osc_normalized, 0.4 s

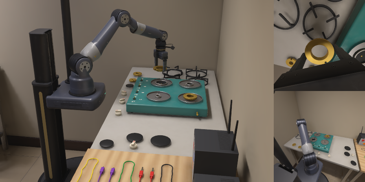R 494 390 949, 0 1 -100, 60 -80 -1, 94. Base. Camera 650 -1717 1650, -14 91 -38, 99 15 0

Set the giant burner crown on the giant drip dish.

[0.222, -0.567, 0.093, -0.002, 0.001, 0.343, -0.44, 0.000, 0.000, 0.000]
